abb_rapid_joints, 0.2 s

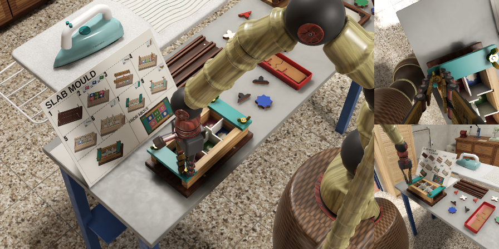R joints -26 3 39 107 1 31 134, 425 201 943, -1 1 -100, 94 -33 -1, 15. Torso joints 262. Base. Camera -155 816 2207, 43 -45 -78, -73 -69 0
MoveAbsJ [-26.4,2.7,39.4,106.8,1.4,31.4,134.4], vmax, fine, tool0;
g_MoveTo 15.0;
Set_torso [261.8];
Set_base [0.0,0.0,0.0];

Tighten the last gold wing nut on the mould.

MoveAbsJ [-26.5,2.3,39.5,107.1,0.7,30.8,135.5], vmax, fine, tool0;
g_MoveTo 30.2;
